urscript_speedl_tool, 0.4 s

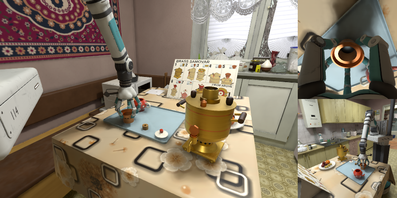R -122 329 681, 0 100 0, 57 0 82, 76, tips 0 -45 146, 43 -14 146, 27 37 146, -27 38 146, -44 -14 146. Base. Camera 1135, -1 35 94, 100 3 0

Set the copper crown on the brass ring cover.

speedl(in_tool([-0.035, 0.000, -0.061, 0.00, 0.00, 0.00]), a=5)
rq_move(157)
set_thumb([0.000, 0.000, 0.000])
set_index([0.000, 0.000, 0.000])
set_middle([0.000, 0.000, 0.000])
set_ring([0.000, 0.000, 0.000])
set_little([0.000, 0.000, 0.000])
set_base([0.000, 0.000, 0.000])
